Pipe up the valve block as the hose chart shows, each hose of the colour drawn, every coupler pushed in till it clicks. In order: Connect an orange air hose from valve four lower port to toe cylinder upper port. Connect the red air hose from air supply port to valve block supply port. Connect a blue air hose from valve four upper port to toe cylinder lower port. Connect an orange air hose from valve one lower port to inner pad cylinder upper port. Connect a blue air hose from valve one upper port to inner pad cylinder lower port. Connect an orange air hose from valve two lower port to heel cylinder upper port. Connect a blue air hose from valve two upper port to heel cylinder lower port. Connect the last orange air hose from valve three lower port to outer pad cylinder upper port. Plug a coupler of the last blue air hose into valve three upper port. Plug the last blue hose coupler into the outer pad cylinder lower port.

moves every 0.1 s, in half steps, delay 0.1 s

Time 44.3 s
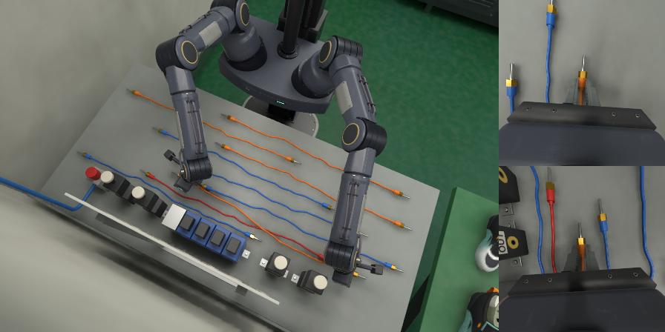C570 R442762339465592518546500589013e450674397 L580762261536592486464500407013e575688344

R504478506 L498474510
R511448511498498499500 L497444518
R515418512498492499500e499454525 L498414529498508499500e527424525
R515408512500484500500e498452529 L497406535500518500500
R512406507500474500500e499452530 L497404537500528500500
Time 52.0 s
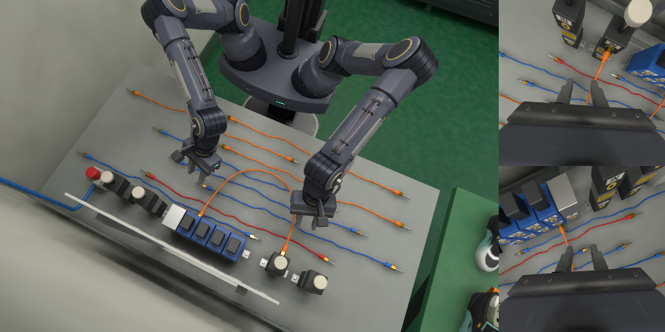C570 R457725329472592472432501574034e445652416 L541723290498592461400500503034e589645371

R460504521500540500500 L521506491500464500500
R460504521500540500500 L521508491501464498500e485510484
R460504521498540499500 L520506493500466500500
R458506520498540499500 L522508491500466500500
R458506520500540500500 L520506493500464500500
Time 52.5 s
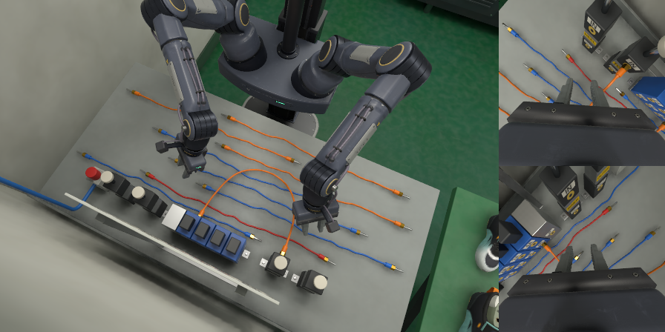C570 R446726334464592484463502593034e445651416 L546725287511592463404500472034e586647368

R458506520500540500500 L518506492500464500500
R461504519498538499500 L521506491498466499500
R460504521498538499500 L522508491500466500500
R460506521500540500500 L520506493500464500500
R458506520500540500500e490518492 L520506493500464500500
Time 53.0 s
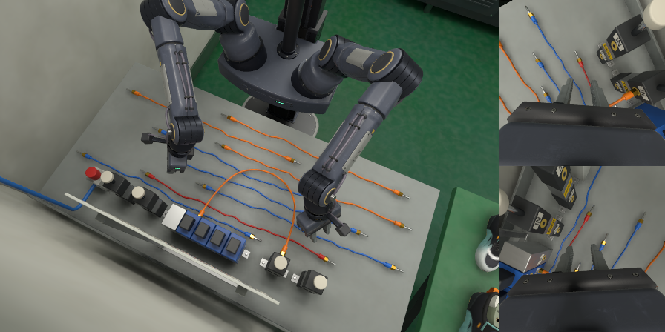C570 R437728338461592495494503600034e444652415 L551727285521592467416500446034e582649365

R460506521500538500500 L519508490500466500500
R458508520498538499500 L521514489500466500500
R457516518500538500500 L518524486500466500500
R456538509500536500500 L513548482500470500500
R452564501499532502500 L509570476498474499500
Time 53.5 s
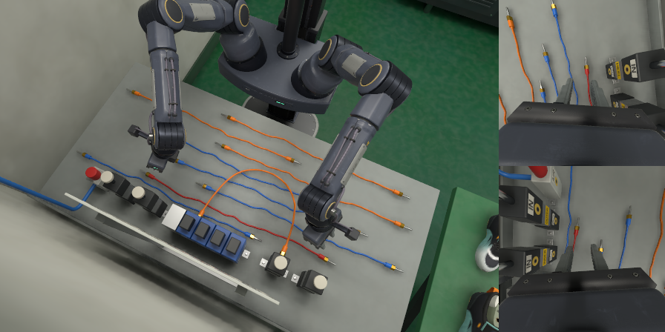C570 R425731343462592510532503595034e442658412 L557732281531592477440500420034e576656359

R455582494499522502500 L505582474498482499500e481562459
R464586488500516500500 L503580475500488500500
R470576489498510499500 L501568479500492500500
R478562490497506501500 L502554484
R487532495 L500528494498498499500
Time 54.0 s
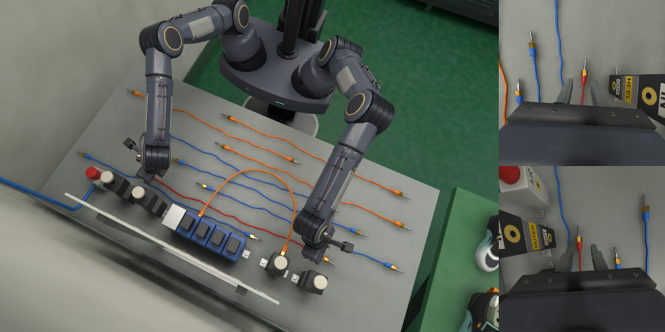C570 R415750340465592516548503588034e440670405 L558751274534592481451500413034e572668351

R496510500500502500500
hold
R501498503
hold
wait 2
R501510503503496499493 L500510500500500500494
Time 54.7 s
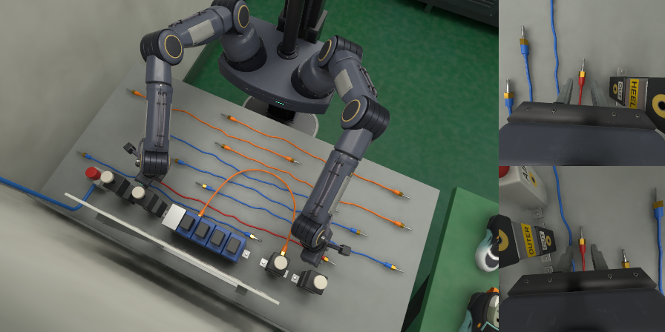C570 R414755340464592517549503587034e439673404 L558754273534592481452500413034e571671350

R504522501505492498500e495524492 L502522501
R504528501505492498500 L502528501
R501526503 L502524501
R501522503500498500500 L501522503
R501520503 L501520503
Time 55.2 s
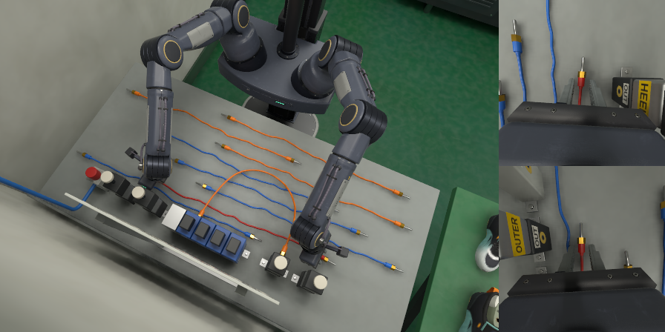C570 R414760340465592518545500589027e439676402 L558760273534592481452500413028e570673349

R502512501 L501514503500500500500
hold
hold
R499504502500500500473 L502500501500500500472
hold
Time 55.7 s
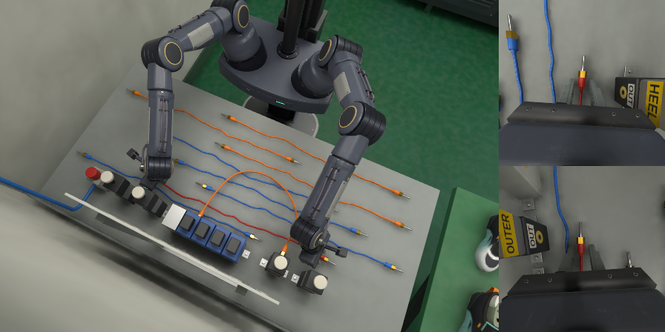C570 R414762340465592518545500589027e439678402 L558762273534592481451500413028e570675348

hold
hold
R499504502
hold
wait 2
R506474507 L500470511
